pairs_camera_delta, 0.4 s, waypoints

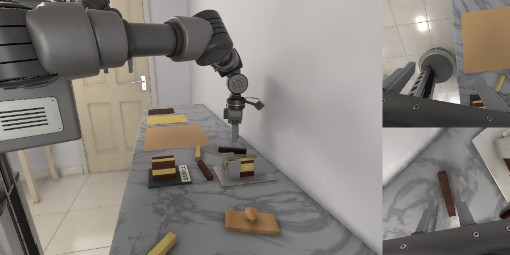R 170 39 811, 3 95 30, -27 30 -92, 32. L -328 -257 939, 3 95 30, 98 3 -19, 110. Base. Camera 352, -3 -95 -30

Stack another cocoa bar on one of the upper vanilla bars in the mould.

R: position x=-11 y=+40 z=+15 rotation rx=+0.2 ry=-0.9 rz=-0.3 grip=-8 | L: position x=+0 y=+0 z=+0 rotation rx=-0.1 ry=-0.5 rz=-0.2 | base forward=+0 left=+0 turn_left=+0.1
